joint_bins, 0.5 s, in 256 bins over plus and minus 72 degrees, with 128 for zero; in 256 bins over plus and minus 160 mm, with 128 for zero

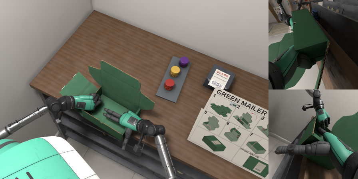R joints 37 26 -48 91 81 -55 -56, 461 36 6, 8 32 -94, 8 94 32, 96, tips 104 -12 78, 27 146 94, 4 156 100, -9 30 84, -16 32 75. L joints 3 49 -16 111 76 -26 -104, 522 210 42, 87 1 -49, -2 100 -1, 0, tips 12 -38 124, 25 -49 125, 7 -51 124, -10 -43 56, -22 -41 51. Torso joints 270. Base. Camera 39 -180 1124, 48 19 -85, 45 -89 5

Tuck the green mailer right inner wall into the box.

127 126 132 124 138 127 117 255 128 128 128 128 128 128 128 128 128 128 128 128 128 128 128 129 128 128 128 127 127 129 0 128 128 128 128 128 128 128 128 128 128 128 128 128 128 128 128 128 128 128
